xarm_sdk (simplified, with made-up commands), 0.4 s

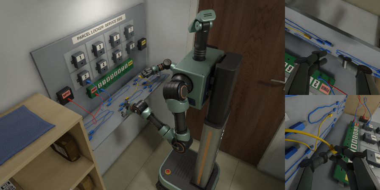R 569 -177 926, 57 79 -24, -16 39 91, 0, tips 0 -9 144, 12 12 146, -12 -4 143. L 468 205 892, 78 -19 -60, -10 91 -41, 26, tips 0 22 145, 12 -22 147, -12 -21 146. Base. Camera -266 965 1849, 47 -63 -62, -83 -56 -5
right.set_servo_cartesian([569.1, -176.6, 926.4, 104.7, 20.5, 149.4])
right.set_gripper_position(0)
right.move_thumb(0.0, -8.8, 143.6)
right.move_index(11.5, 11.8, 145.7)
right.move_middle(-11.5, -3.6, 142.9)
left.set_servo_cartesian([468.4, 204.6, 892.1, -146.0, 43.4, -149.2])
left.set_gripper_position(178)
left.move_thumb(0.0, 22.2, 145.1)
left.move_index(11.5, -21.7, 146.5)
left.move_middle(-11.5, -21.1, 146.2)
base.move(0.0, 0.0, 0.0)

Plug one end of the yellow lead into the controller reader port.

right.set_servo_cartesian([577.1, -183.5, 945.2, 94.7, 8.0, 139.0])
right.move_thumb(0.0, 1.2, 138.9)
right.move_index(11.5, -4.0, 138.8)
right.move_middle(-11.5, -8.6, 140.2)
left.move_thumb(0.0, 22.3, 145.1)
left.move_index(11.5, -21.6, 146.3)
left.move_middle(-11.5, -21.4, 146.3)
